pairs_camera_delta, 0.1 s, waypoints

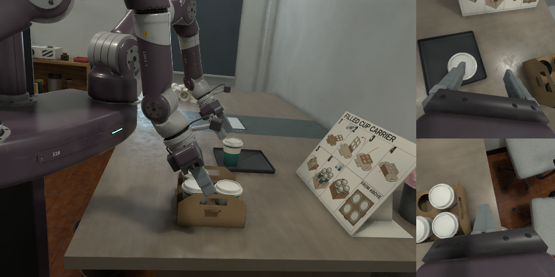R 1 116 741, 46 85 27, 8 27 -96, 0. L 65 -24 1197, 52 85 4, -33 25 -91, 86. Base. Camera 493, 10 -94 -31

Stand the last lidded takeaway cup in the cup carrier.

R: position x=-1 y=+1 z=+0 rotation rx=-0.2 ry=-0.2 rz=+0.0 | L: position x=+18 y=-8 z=+52 rotation rx=+1.4 ry=-6.9 rz=-2.4 | base forward=+0 left=+0 turn_left=+0.0
